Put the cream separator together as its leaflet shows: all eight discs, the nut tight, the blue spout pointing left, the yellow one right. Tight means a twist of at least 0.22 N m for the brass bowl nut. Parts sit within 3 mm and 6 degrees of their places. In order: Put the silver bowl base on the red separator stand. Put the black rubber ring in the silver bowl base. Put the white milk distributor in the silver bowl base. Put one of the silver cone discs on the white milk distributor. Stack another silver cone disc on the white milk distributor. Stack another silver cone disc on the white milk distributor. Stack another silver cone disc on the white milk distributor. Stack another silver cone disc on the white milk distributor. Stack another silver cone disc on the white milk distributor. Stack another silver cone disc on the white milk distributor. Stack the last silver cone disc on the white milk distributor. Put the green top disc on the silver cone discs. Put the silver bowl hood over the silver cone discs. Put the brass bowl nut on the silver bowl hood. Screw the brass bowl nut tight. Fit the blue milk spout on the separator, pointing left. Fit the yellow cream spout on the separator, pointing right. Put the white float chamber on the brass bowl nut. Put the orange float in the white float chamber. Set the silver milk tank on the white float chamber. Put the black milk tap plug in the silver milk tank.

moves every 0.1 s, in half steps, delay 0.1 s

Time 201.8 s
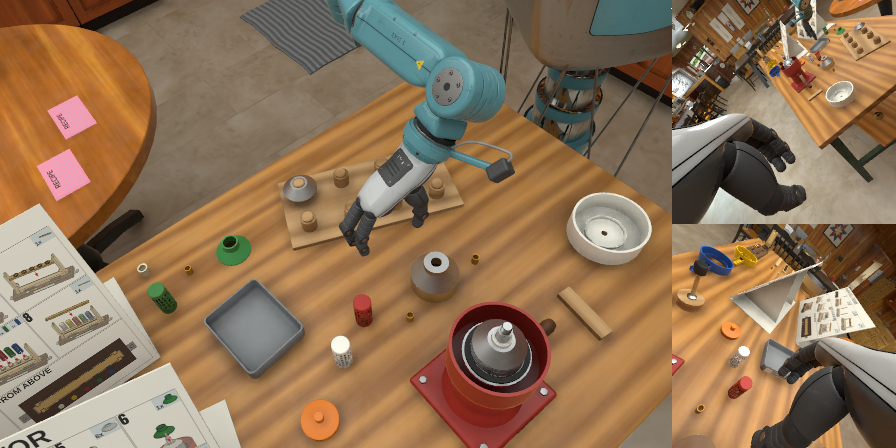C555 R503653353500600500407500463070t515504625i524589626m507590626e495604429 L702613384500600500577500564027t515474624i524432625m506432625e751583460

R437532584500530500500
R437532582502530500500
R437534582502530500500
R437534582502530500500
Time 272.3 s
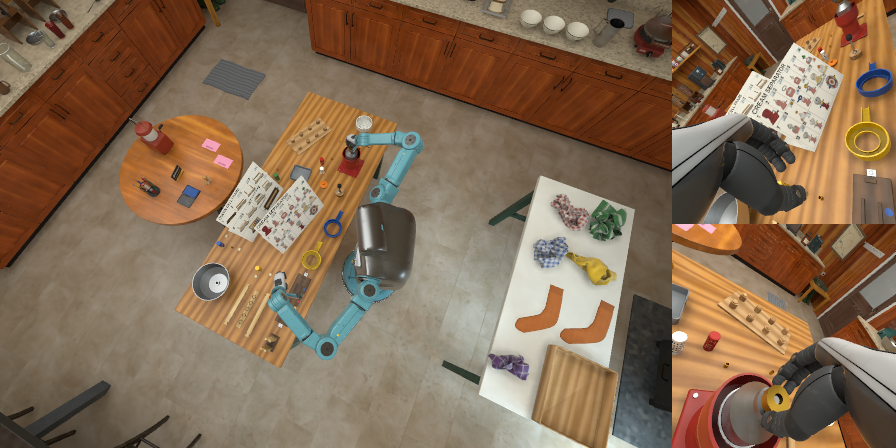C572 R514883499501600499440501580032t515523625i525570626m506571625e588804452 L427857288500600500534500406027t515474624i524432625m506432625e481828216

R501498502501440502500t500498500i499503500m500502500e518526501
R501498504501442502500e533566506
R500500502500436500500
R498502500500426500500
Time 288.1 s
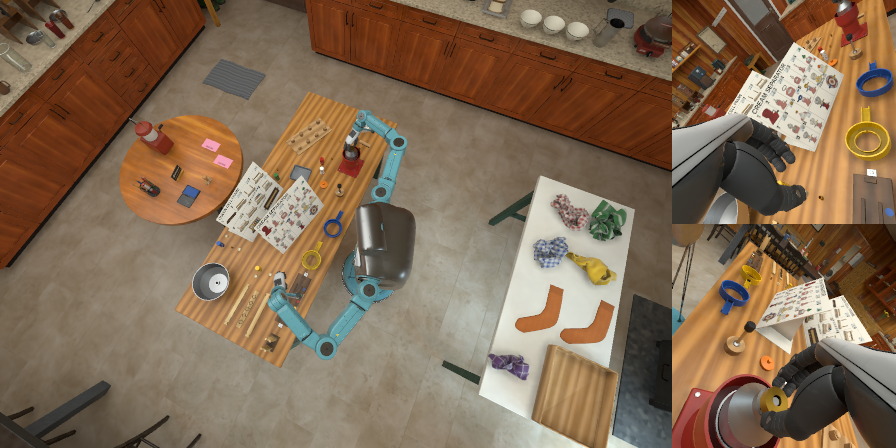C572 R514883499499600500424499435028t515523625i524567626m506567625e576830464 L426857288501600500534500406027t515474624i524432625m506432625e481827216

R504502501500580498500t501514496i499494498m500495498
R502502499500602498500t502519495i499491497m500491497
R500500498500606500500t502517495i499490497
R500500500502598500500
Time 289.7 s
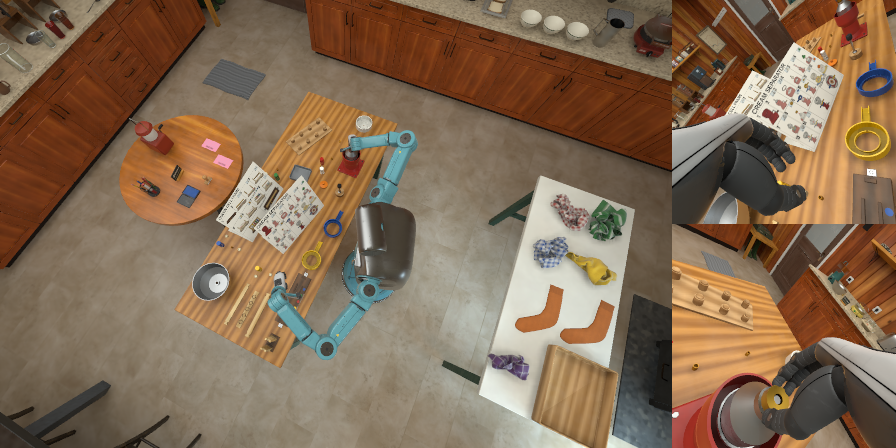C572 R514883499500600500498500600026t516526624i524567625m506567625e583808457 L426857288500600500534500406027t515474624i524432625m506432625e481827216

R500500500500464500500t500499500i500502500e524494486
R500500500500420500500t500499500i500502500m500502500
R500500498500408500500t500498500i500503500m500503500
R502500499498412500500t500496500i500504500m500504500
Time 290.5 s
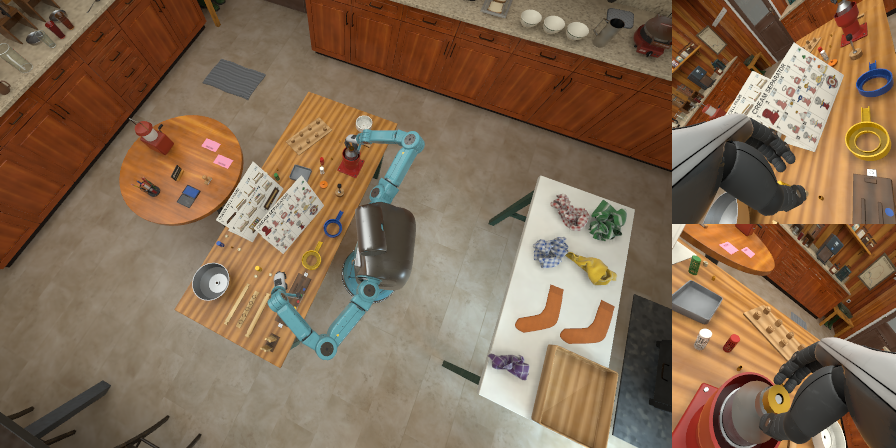C572 R515883499501600500424501565037t515520624i524573625m506573625e588802451 L426857287500600500534500406027t515474624i524432625m506432625e481827216

R500500500500438500500
R500500500498428500500m500501500
R499500498500420500500
R496500499500410500500
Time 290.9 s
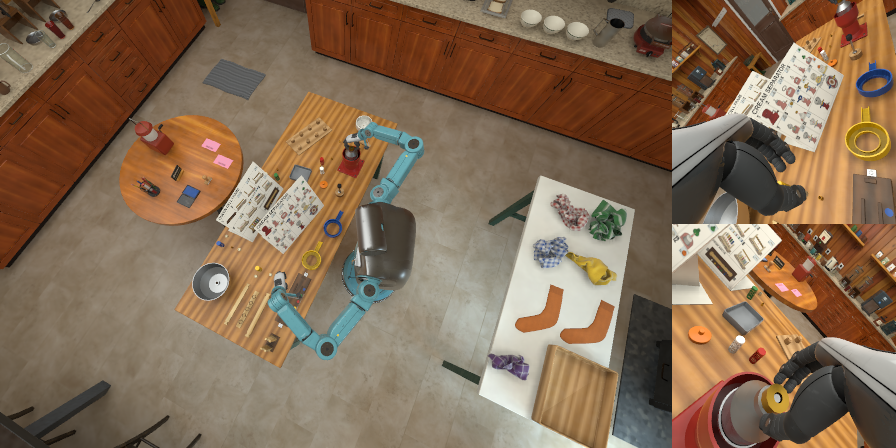C572 R515883499500600500403500523037t515520624i524573625m506573625e593817453 L427857288500600500534500406027t515474624i524432625m506432625e481827216

R498500500500400500500t500502500i499498500m500499500
R500500500500394500500t500505500i499495500m500493500
R500500500500394498500m500490500
R500502500500428498500t500504500i500495500m500496500
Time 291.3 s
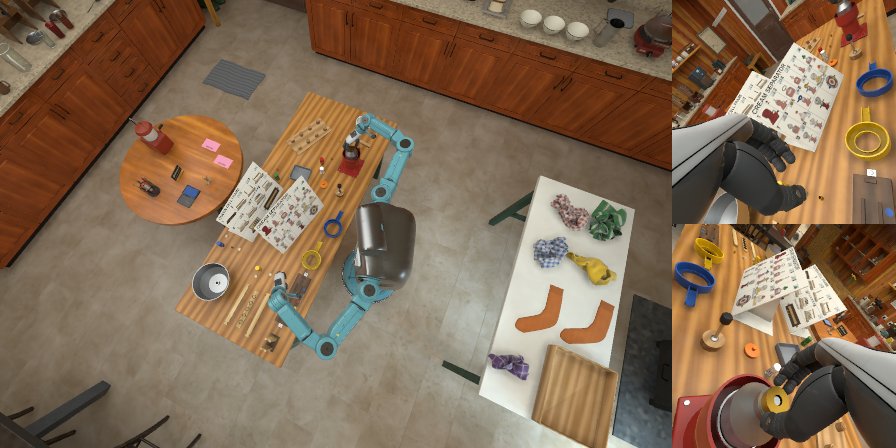C572 R515883499499600500412499453032t516523624i524570625m506570625e584828461 L427857288500600500534500406027t515474624i524432625m506432625e481827216

R500502500500474498500t500499500i500495500m500501500
R502502500500532498500t500503500i500499500m500499500
R502502500500578498500t500510498i500497499m500495499
R502502500500600498500t501516496i499495498m500492498
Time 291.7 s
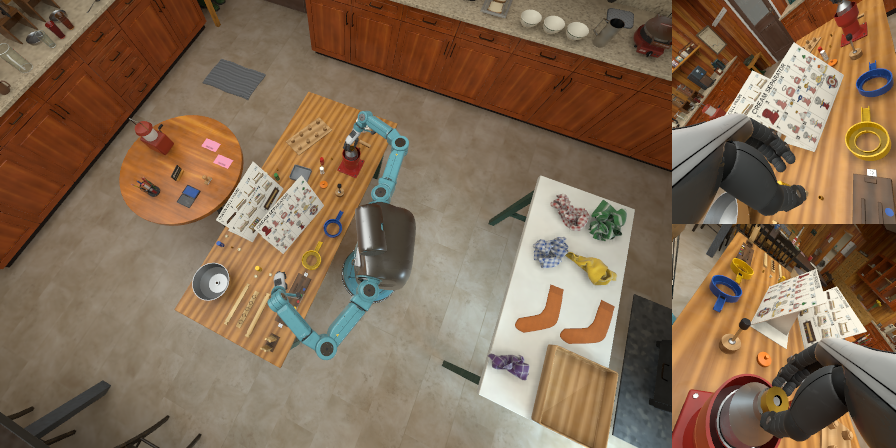C572 R514883499500600500414500448029t515523625i524567626m506568625e578829463 L426857288500600500534500406027t515474624i524432625m506432625e481827216

R502500500500606500500t502516496i499493498m500492497
R502500500502600500500t502517496i499492498m499491497
R502500500502590500500e531438467
R502500500501582502500
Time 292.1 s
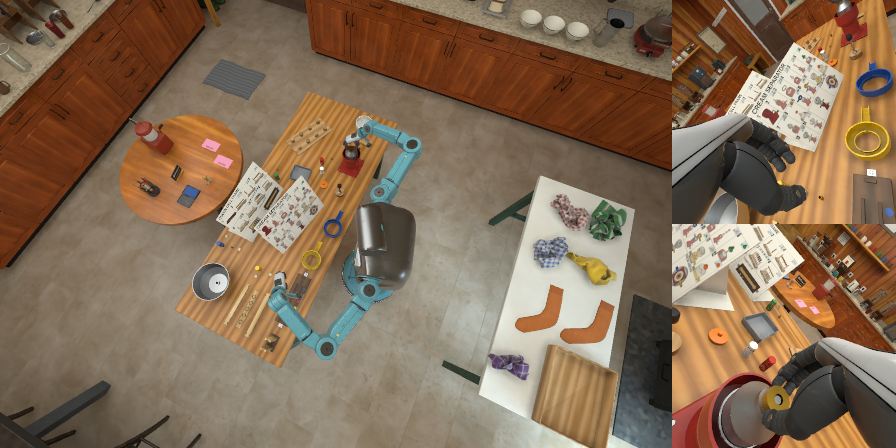C572 R515883499501600500402501518026t515526624i524567625m506567625e592821455 L426857287500600500534500406027t515474624i524432625m506432625e481827216

R500500500501572502500
R500500500500562500500
R500500498500556500500e479454495
R500500498500562500500e503508503
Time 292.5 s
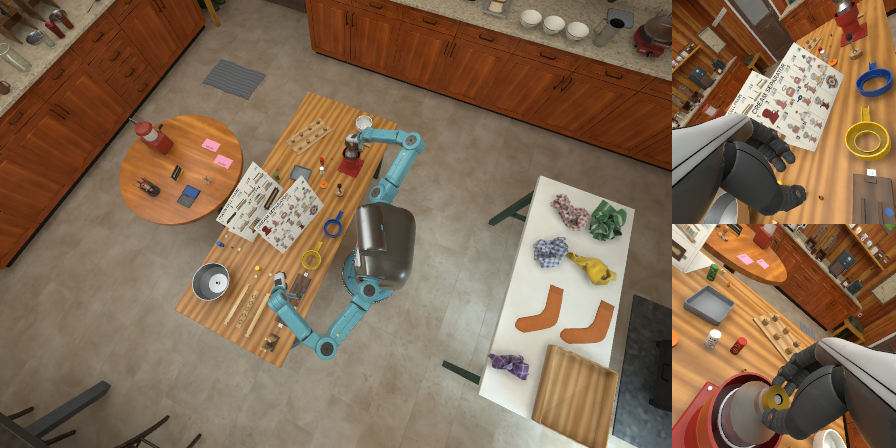C572 R515883499501600500422501563026t515526624i524567625m506567625e590805451 L426857287500600500534500406027t515474624i524432625m506432625e481828216

R500500498500576502500e505538514
R500500500502588500500
R498500500502596500500
R498500500502594500500
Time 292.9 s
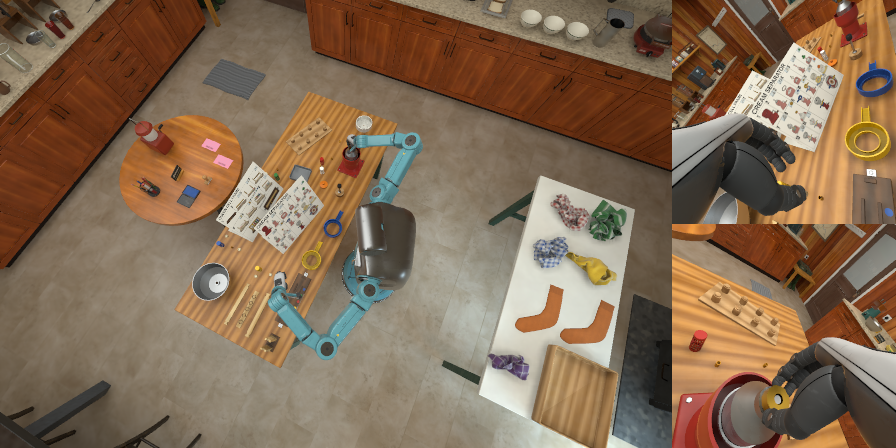C572 R515883499500600500468500595026t515526624i524567625m506567625e589808453 L427857288500600500534500406027t515474624i524432625m506432625e481827216

R500500500502560500500
hold
Rt502513496i498493498m500492497
Rt502510497i498494498m500493497
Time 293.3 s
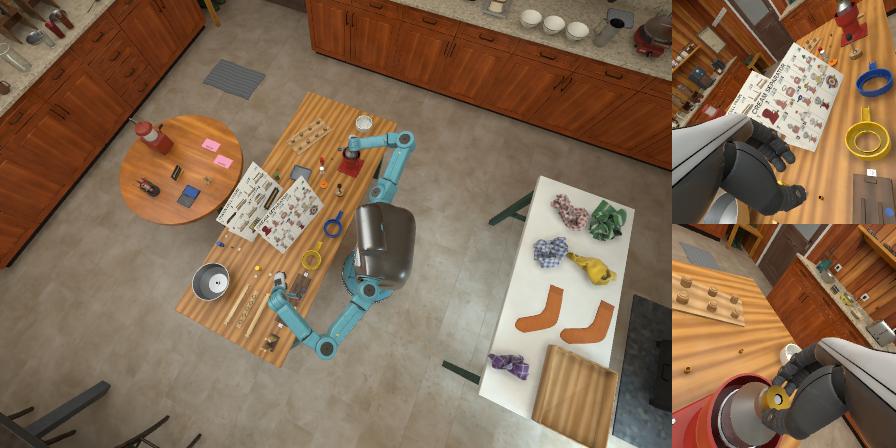C572 R514883499500600501503499600026t515526624i524567625m506567625e582812458 L426857288500600500534500406027t515474624i524432625m506432625e481827216

Rm500494498
R500498500498502500500t500505499i500497499m500497499
Rt499501500i501500500m500501500
R500498500500476500500t499500500i501501500m500501500
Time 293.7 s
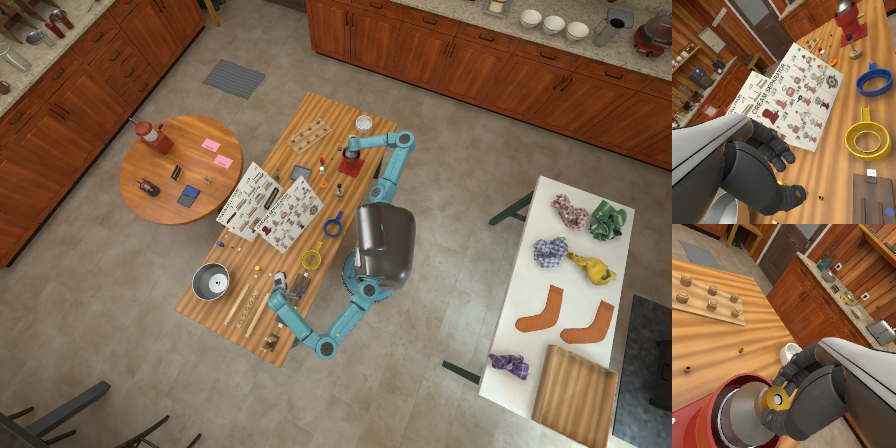C572 R514883499500600500504500600027t516525624i524567625m506567625e582812459 L426857288500600500534500406027t515474624i524432625m506432625e481827216

R500500498500432500500t500499500i500502500m500502500
R500500498500410500500t500498500i500502500m500502500
R500500498500412500500t500497500i500504500m500503500
R500500500498418501500t499496500i500505500m500504500e512464476
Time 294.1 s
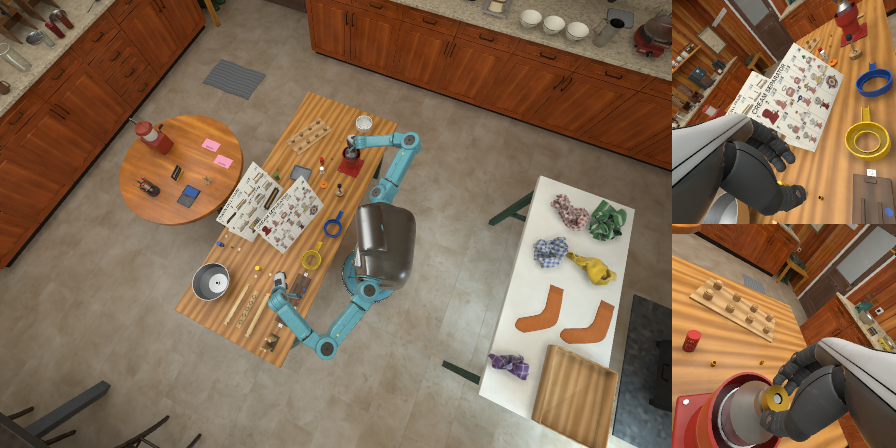C572 R514883499501600500458500591032t516523624i524570625m506570625e588808454 L427857287500600500534500406027t515474624i524432625m506432625e481827216

R500500500498428501500t499497500i499503500
R501498502501438502500
R501498504502442500500m501501500e526550504
R501500504500438500500
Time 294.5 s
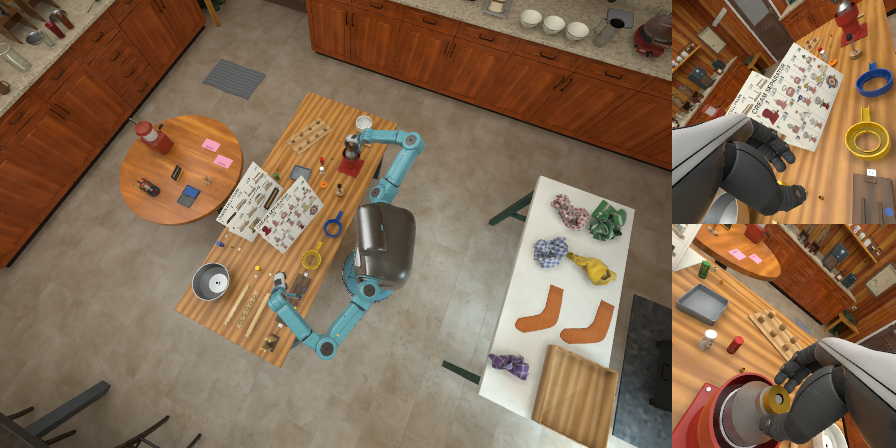C572 R515883499501600500420500560038t515520624i524574625m506573625e590804451 L426857287501600500534500406027t515474624i524432625m506432625e481828216

R498500500498430500500
R499500498500422500500t500501500
R499500498500414500500
R500500500500402500500
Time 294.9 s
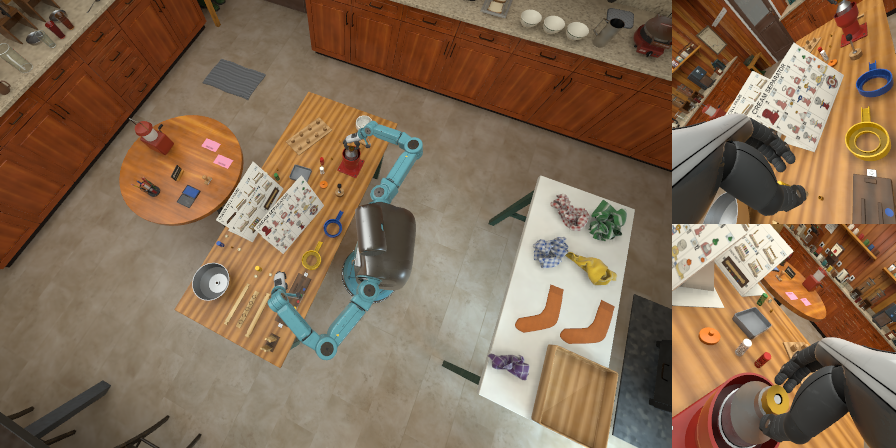C572 R515883499501600500401501512038t515520624i524574625m507574625e593820454 L426857288500600500534500406027t515474624i524432625m506432625e481827216

R500500500500394500500t500505500i500495500m500495500
R498500500500392500500t500510500i500490500
R498502500500416500500t500504500i500493500m500495500
Rt500499500i500495500m500495500
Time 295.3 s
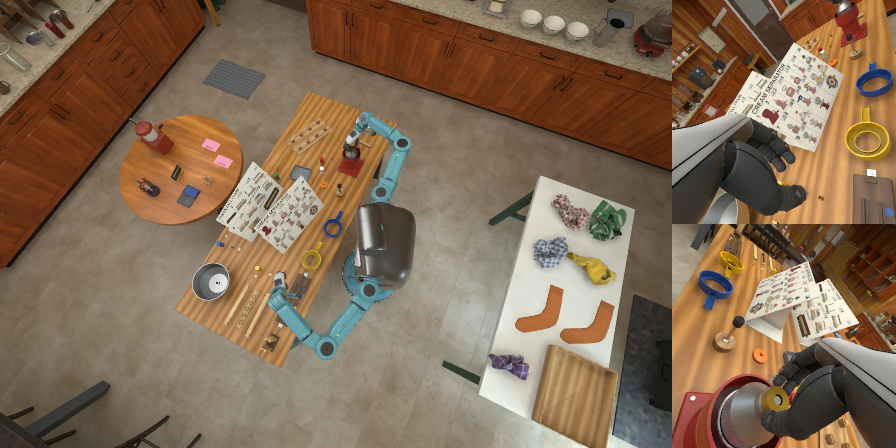C572 R514883499499600500419499442029t515525625i524568625m507570626e580829462 L426857288500600500534500406027t515474624i524432625m506432625e481827216

R502502500501514496500t500504499i500499499m500497499
R504502501501564496500t501513497i500497499m500496498
R504502501500596498500t502521494i499495498m499494497
R502500500500606500500i499493498m499493497
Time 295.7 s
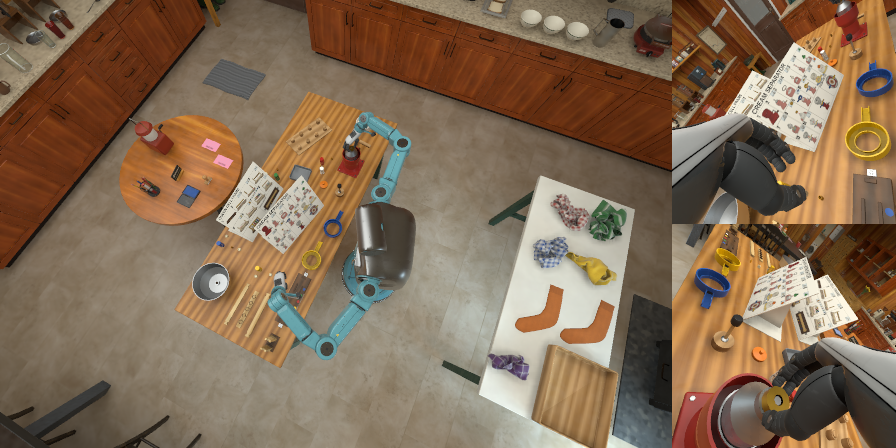C572 R514883499501600500409501459027t515526624i524567625m507568625e580829462 L426857288500600500534500406027t515474624i524432625m506432625e481827216

R500500500501602502500t502518495i498491498m499491497
R500500500502592500500e540446465
R500500500502584500500
R500498502502574500500
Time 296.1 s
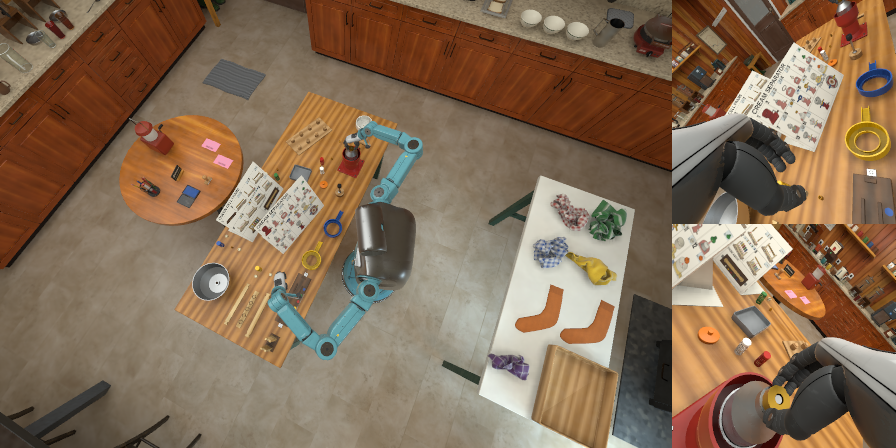C572 R515883499501600500404501528026t515527624i524567625m506568625e593820454 L427857287500600500534500406027t515474624i524432625m506432625e481827216

R500498500500566502500
R500500500500562502500e479448493
R500500498500564502500
R500500500500570500500
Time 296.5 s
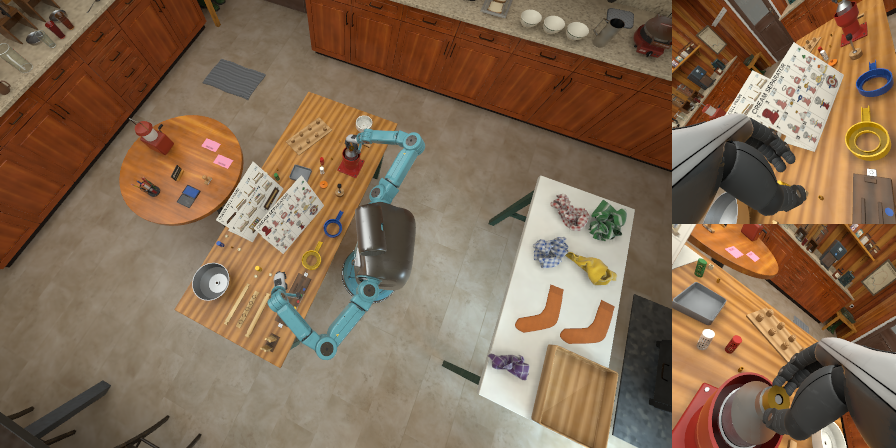C572 R514883499501600500428501569026t515527624i524567625m506568625e590805451 L426857288500600500534500406027t515474624i524432625m506432625e481828216

R500500502500578500500
R500498502500588500500
R500498502500598500500t502515496i499491498m500493498e462536538
R500498500502576500500t501507499i500496499m500497499
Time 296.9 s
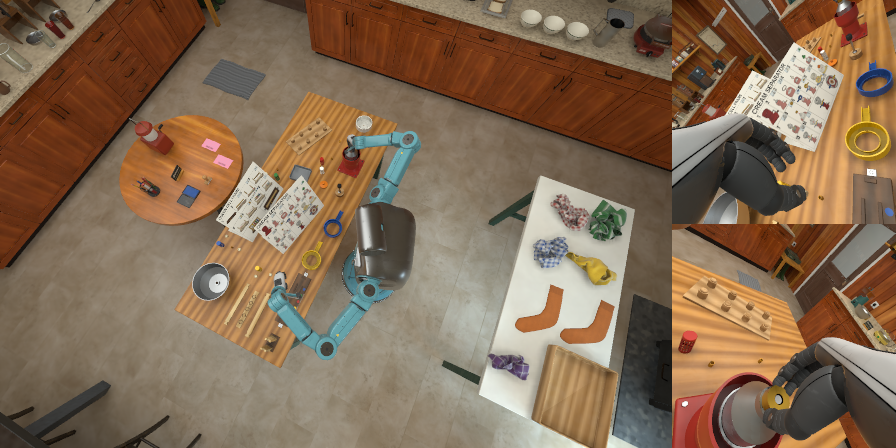C572 R514883499501600499479501598026t515527624i524567625m506568625e586806454 L426857288500600500534500406027t515474624i524432625m506432625e481828216

R502498500502536500500t500499500i500501500m500501500
R502500500500480500500
R502500500498430500500t500499500i499502500m500502500
R502500499498408500500t500499500i500503500m500502500
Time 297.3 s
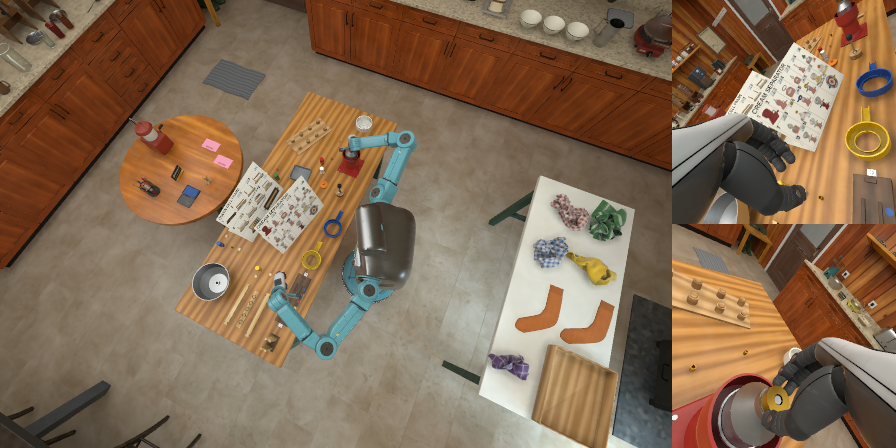C572 R514883499500600500490500599029t515524624i524568625m506569625e583810457 L426857288501600500534500406027t515474624i524432625m506432625e481827216

R500500498500410500500t500497500i500504500m500504500
R500500498500418502500i500503500m500502500
R500500500500428502500i500502500
R501498504501438502500m500501500
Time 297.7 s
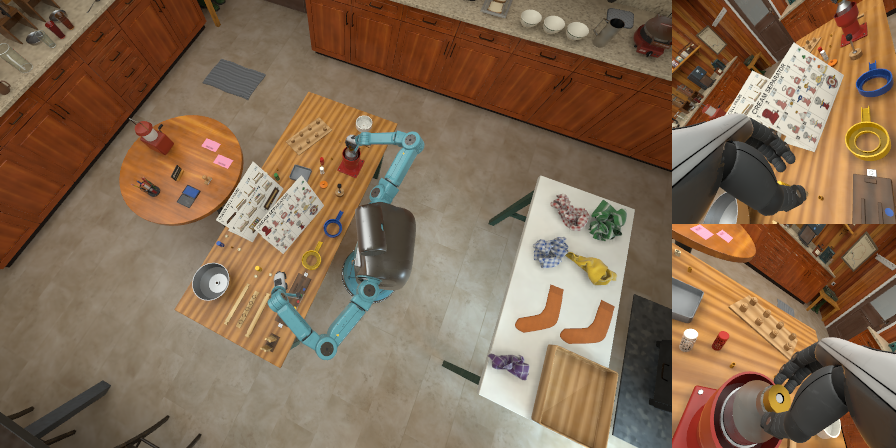C572 R515884499501600499433501575035t515522624i524573626m506572625e589804451 L426857288501600500534500406027t515474624i524432625m506432625e481827216

R501498504502444500500t500499500e526548504
R500498502500442500500t500499500m501501500
R498500500498432500500
R498502500500422500500
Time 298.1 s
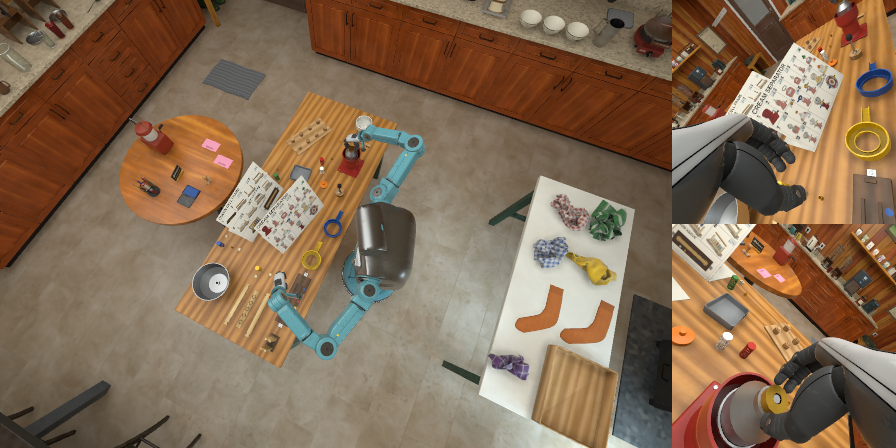C572 R515883499501600500408501540037t515521624i524573626m506573625e593811452 L427857288500600500534500406027t515474624i524432625m506432625e481827216

R498500500500412500500
R500500500500402500500
R500500500500396500500t500505500i500494500m500494500
R500500500500392500500m500490500
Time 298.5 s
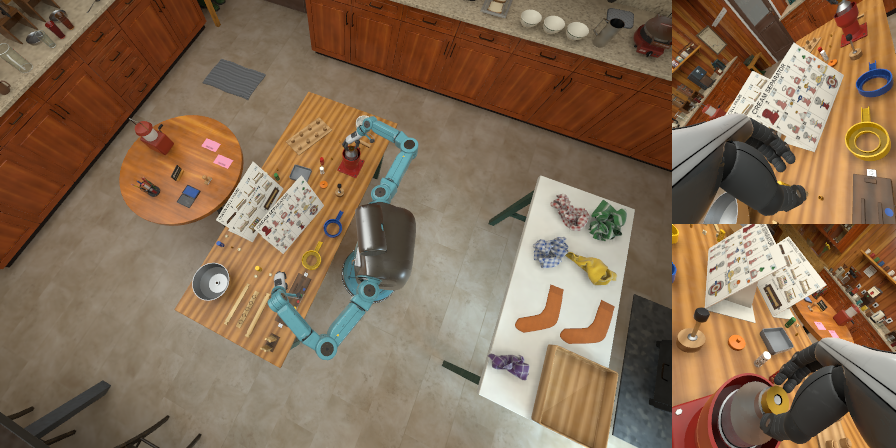C572 R515883499500600500403500476037t515521624i524573626m507573625e589826458 L427857288500600500534500406027t515474624i524432625m506432625e481827216

R500502500500416498500i500494500m500495500
R500502500500460498500t500499500i500494500m500499500
R502502500500514498500t500507499i500497499m500498499
R502502500500564498500t501514497i499495498m500495498
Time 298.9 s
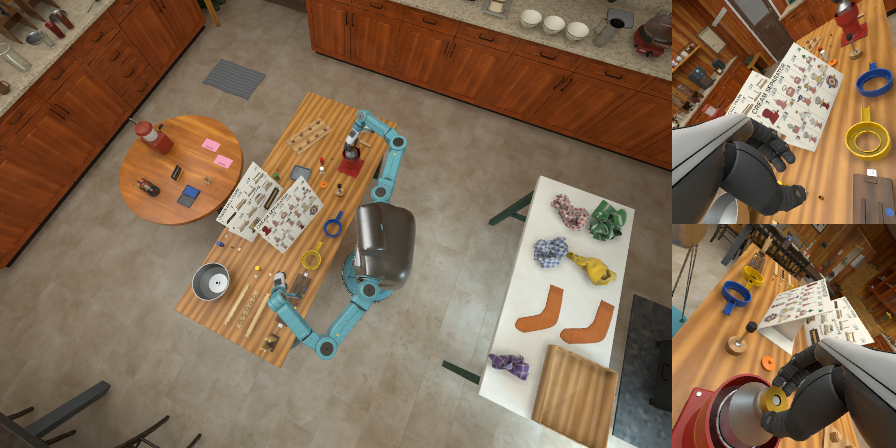C572 R514883499500600500424500436029t515523624i524566626m507568626e575830464 L426857288501600500534500406027t515474624i524432625m506432625e481827216

R502502500500596498500t502515496m499494497
R502500500500606500500t503515496i499494498m499493497
R500500500500602500500t503516496i499493498m499492497
R500500500502592500500t502516496i499492498e537446466
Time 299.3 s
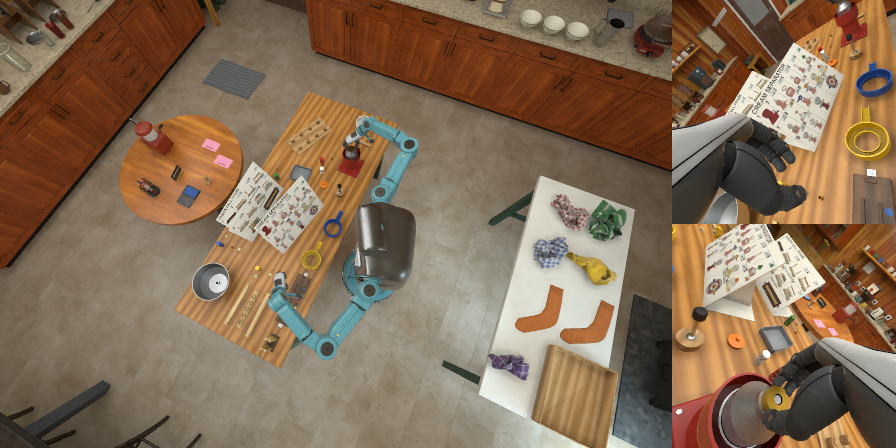C572 R515883499501600500400501496026t515526624i524567625m506567625e589825458 L427857288500600500534500406027t515474624i524432625m506432625e481827216

R502500500502584500500
R502498500501574502500
R500498500501566502500
R499500498500560500500e473440493
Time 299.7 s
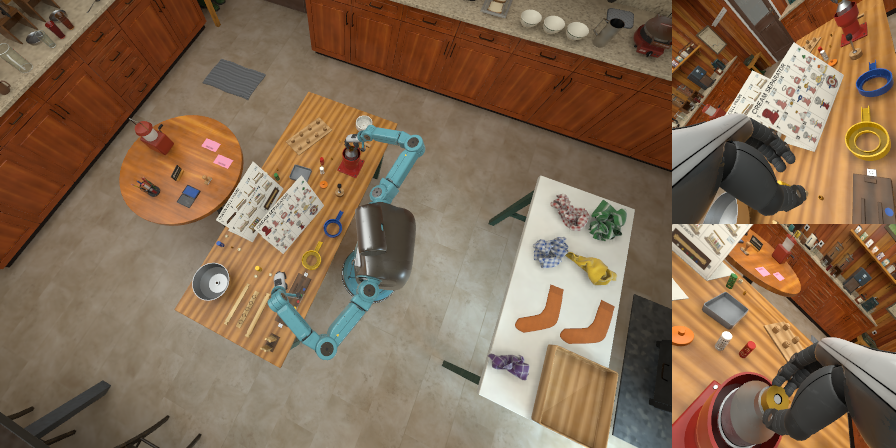C572 R515883499501600500415501552026t515526624i524567625m506567625e593811452 L426857287500600500534500406027t515474624i524432625m506432625e481827216

R499500496498562500500e493492502
R500500498500574502500e503530511
R500500502501586502500
R500498502502596500500
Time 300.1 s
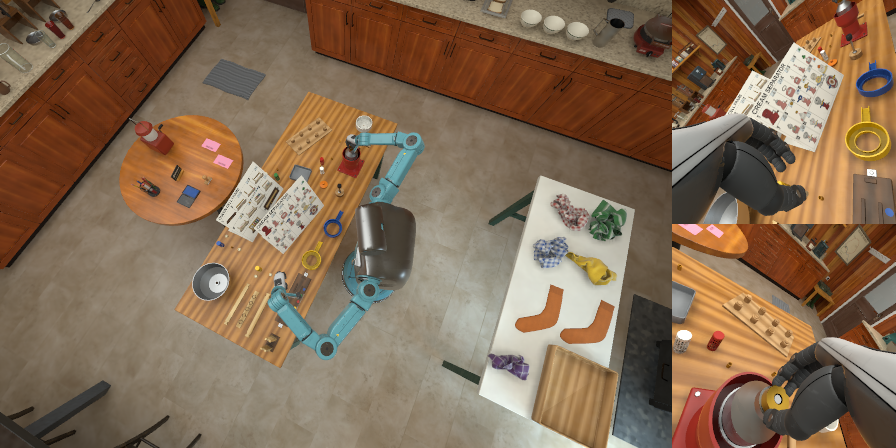C572 R515883499500600499449501586025t514527624i524567625m506567625e590807452 L427857288500600500534500406027t515474624i524432625m506432625e481827216

R498498501500598498500t502513497i498493498m500494498
R500498500500570500500t501505499i499497499m500498499
R500498500500528500500t500499500i500501500m500501500
R502500499500468500500m500501500
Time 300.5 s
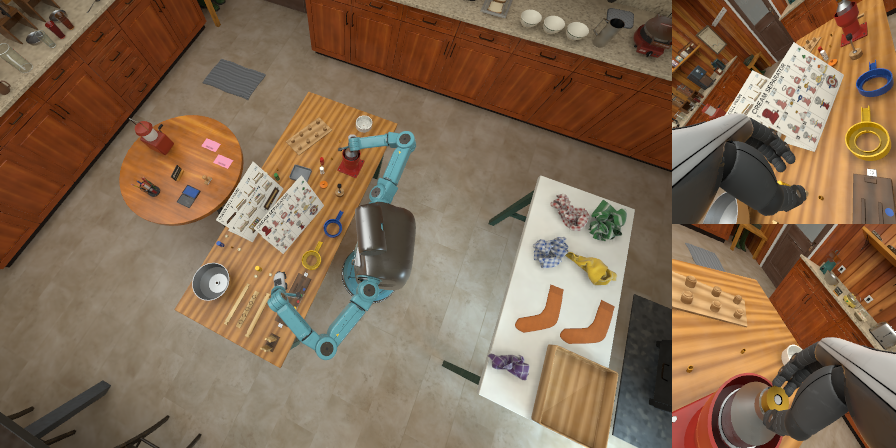C572 R514883499500600500503500600027t514525624i524567625m506568625e583812458 L426857288501600500534500406027t515474624i524432625m506432625e481827216

R500500498500420500500t501499500i500502500m500502500
R500500498500406500500t500498500i500503500m500502500
R500502498498416500500t500497500i500504500m500503500e521468472
R502502500498424500500
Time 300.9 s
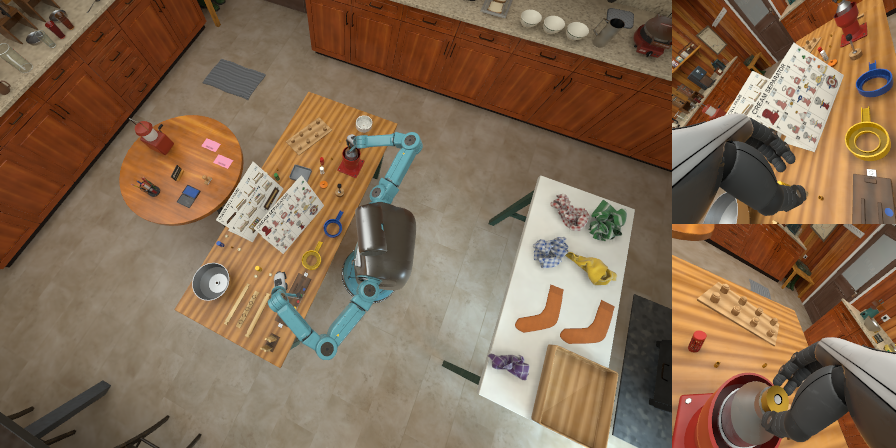C572 R514883499501600500454500589032t515523624i524570625m506570625e588808454 L427857287500600500534500406027t515474624i524432625m506432625e481827216

R501498502500430502500
R501496504501438502500m500501500e517518498
R501500502502442500500e527560507
R500502500500438500500t501499500m501501500
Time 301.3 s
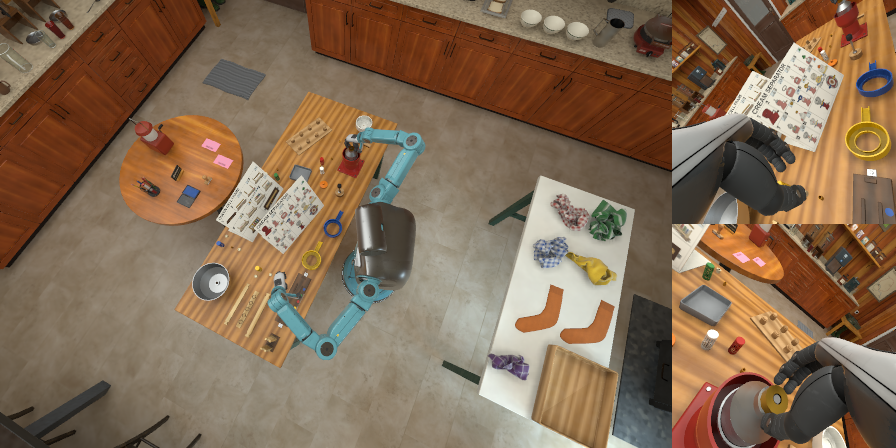C572 R515883499501600500418500557036t514521624i524573625m506572625e590805451 L426857287500600500534500406027t515474624i524432625m506432625e481827216

R498502500498428500500
R498500500500418500500
R499500498500408500500
R500500500500398500500
